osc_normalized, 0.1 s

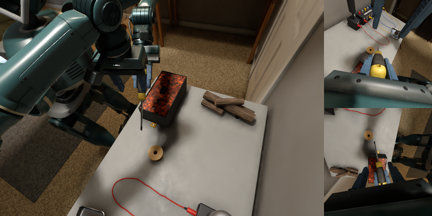R 404 -149 306, -1 5 -100, -100 -10 1, 55. L 399 -86 246, 8 -76 -64, -99 -15 6, 32. Base. Camera 587 -409 628, -22 52 -82, 97 23 -11

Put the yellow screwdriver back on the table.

[-0.002, 0.007, -0.002, 0.000, 0.000, 0.000, 0.00, 0.000, 0.000, 0.000, -0.012, -0.011, -0.009, 1.00, 0.000, 0.000, 0.000]
